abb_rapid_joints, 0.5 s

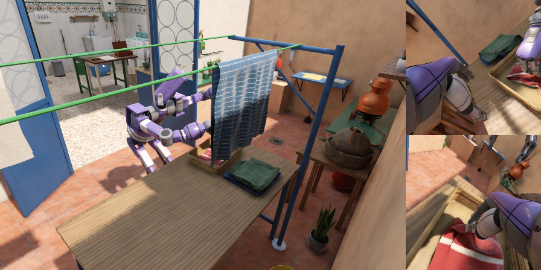R joints 119 5 -72 69 98 -68 -32, 547 159 70, 0 6 -100, -4 100 6, 0, tips 16 45 122, 21 59 126, 4 54 125, -13 49 121. L joints 127 89 -64 117 85 -64 21, 513 353 202, 26 -5 -97, -95 17 -26, 80, tips 15 1 125, 21 -94 126, 4 -94 126, -13 -94 122. Torso joints 262. Base. Camera 1448 -1046 995, -56 66 -50, 75 66 4
T_ROB_R: MoveAbsJ [119.4,4.8,-72.5,68.8,97.7,-68.1,-32.4], vmax, fine, tool0;
T_ROB_R: g_MoveTo 0.0;
T_ROB_R: Set_thumb [16.0,45.3,121.8];
T_ROB_R: Set_index [21.1,58.5,126.2];
T_ROB_R: Set_middle [4.2,54.0,124.8];
T_ROB_R: Set_ring [-12.6,49.3,121.5];
T_ROB_L: MoveAbsJ [126.6,88.9,-63.7,116.9,84.8,-64.4,21.2], vmax, fine, tool0;
T_ROB_L: g_MoveTo 79.8;
T_ROB_L: Set_thumb [14.7,1.0,124.6];
T_ROB_L: Set_index [21.2,-93.9,125.9];
T_ROB_L: Set_middle [3.7,-93.6,125.7];
T_ROB_L: Set_ring [-12.9,-94.5,122.0];
Set_torso [262.3];
Set_base [0.0,0.0,0.0];

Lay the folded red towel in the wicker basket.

T_ROB_R: MoveAbsJ [115.9,5.0,-71.1,72.0,96.7,-62.8,-31.0], vmax, fine, tool0;
T_ROB_R: Set_thumb [20.4,77.3,102.6];
T_ROB_R: Set_index [19.6,32.0,113.3];
T_ROB_R: Set_middle [5.2,42.9,119.4];
T_ROB_R: Set_ring [-12.6,49.2,121.5];
T_ROB_L: g_MoveTo 79.5;
T_ROB_L: Set_thumb [14.8,1.1,124.6];
T_ROB_L: Set_index [21.1,-93.9,125.9];
T_ROB_L: Set_middle [3.7,-93.8,125.7];
T_ROB_L: Set_ring [-12.8,-94.5,122.0];
Set_base [0.1,-0.2,0.0];
